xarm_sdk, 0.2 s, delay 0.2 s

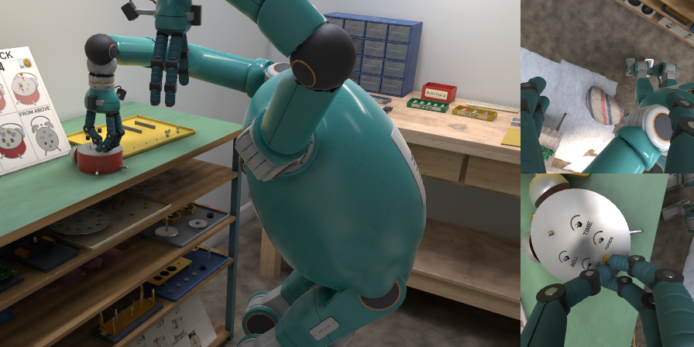R 517 -32 71, 2 0 -100, -96 29 -2, 0, tips 0 -3 142, 12 10 144, -12 -1 143. L 247 363 328, 0 0 -100, 0 -100 0, 126, tips 0 75 145, 12 -74 147, -12 -74 147. Base. Camera 15 1334 559, 8 -93 -36, -99 -11 6
right.set_servo_cartesian([516.6, -32.2, 71.2, -179.1, 0.4, -107.1])
right.set_gripper_position(0)
right.move_thumb(0.0, -3.3, 142.0)
right.move_index(11.5, 9.6, 144.0)
right.move_middle(-11.5, -1.5, 142.9)
left.set_servo_cartesian([246.8, 362.9, 327.6, 180.0, -0.1, 0.0])
left.set_gripper_position(850)
left.move_thumb(0.0, 75.1, 145.4)
left.move_index(11.5, -74.1, 146.5)
left.move_middle(-11.5, -74.1, 146.5)
base.move(0.0, 0.0, 0.0)

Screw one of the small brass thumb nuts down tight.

right.set_servo_cartesian([517.5, -36.1, 57.2, -179.5, 0.1, -117.1])
right.move_thumb(0.0, 22.6, 123.4)
right.move_index(11.5, -14.9, 132.1)
right.move_middle(-11.5, -18.5, 131.8)
left.set_servo_cartesian([248.4, 362.4, 327.5, 180.0, 0.0, 0.0])
base.move(-0.1, 0.0, 0.0)
